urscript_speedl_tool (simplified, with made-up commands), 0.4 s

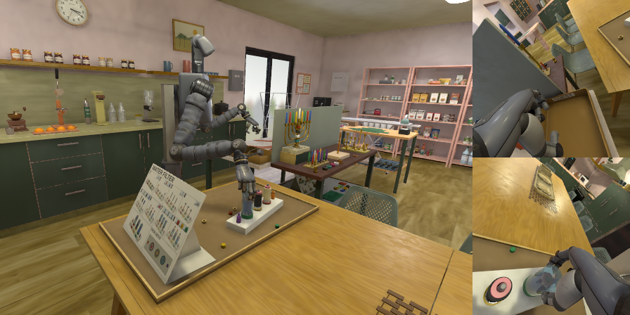R 67 454 1021, 0 100 0, 32 0 -95, 44, tips 11 18 124, 24 76 125, 6 78 125, -10 40 62, -21 39 56. L 136 343 1908, 0 100 0, -92 0 38, 28, tips 16 -17 107, 16 -77 108, 6 -44 74, -10 -41 66, -21 -39 59. Base. Camera 1361, 1 27 96, 100 -3 0

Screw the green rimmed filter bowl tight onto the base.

right: speedl(in_tool([-0.001, -0.001, 0.001, 0.02, -0.01, 0.59]), a=5)
right: rq_move(179)
right: set_thumb([0.006, 0.002, -0.002])
right: set_index([0.000, 0.000, 0.000])
right: set_middle([0.000, 0.000, 0.000])
right: set_ring([0.000, 0.002, -0.008])
right: set_little([-0.002, 0.003, -0.009])
left: speedl(in_tool([0.000, 0.000, 0.000, 0.00, 0.00, 0.00]), a=5)
left: rq_move(180)
left: set_thumb([0.000, 0.000, 0.000])
left: set_index([0.000, 0.000, 0.000])
left: set_middle([0.000, 0.000, 0.000])
left: set_ring([0.000, 0.000, 0.000])
left: set_little([0.000, 0.000, 0.000])
set_base([0.000, 0.000, 0.000])
